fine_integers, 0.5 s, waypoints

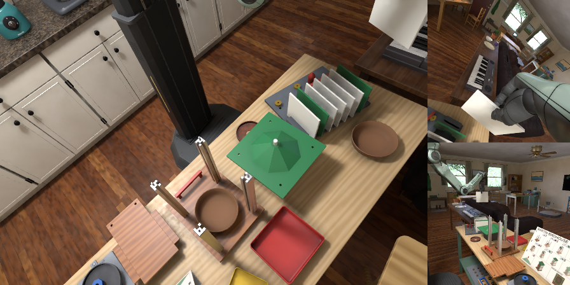R 695 226 475, 7 -2 -100, 46 89 1, 0, tips 20 45 150, 27 65 150, 5 64 149, -16 66 146. Base. Camera 770 -559 915, -43 31 -85, 78 60 -18
69459,22598,47464,7198,29782,-67,46,1951,4511,14983,2702,6513,14960,487,6422,14871,-1648,6607,14553,0,0,0

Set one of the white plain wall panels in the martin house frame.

75160,4028,48635,11675,27934,-147,0,2057,6277,14396,2654,5501,14559,575,5607,14518,-1648,6589,14546,1,1,3
